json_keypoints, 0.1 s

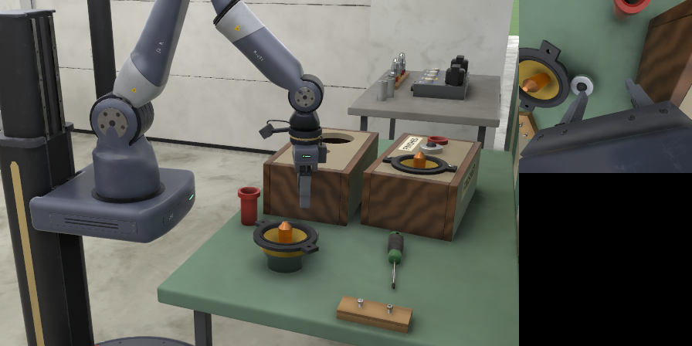R 455 45 99, 0 0 -100, -26 97 0, 72. Base. Camera 673 -1136 575, -24 91 -33, 97 26 0
{"arm": {"points": [455.5, 45.3, 219.2, 466.8, 0.8, 99.2, 443.3, 89.7, 99.2]}, "base": [0.0, 0.0, 0.000]}

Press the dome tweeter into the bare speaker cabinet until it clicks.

{"arm": {"points": [456.7, 41.6, 219.8, 460.8, -4.2, 99.8, 451.6, 87.3, 99.8]}, "base": [0.0, 0.1, 0.000]}
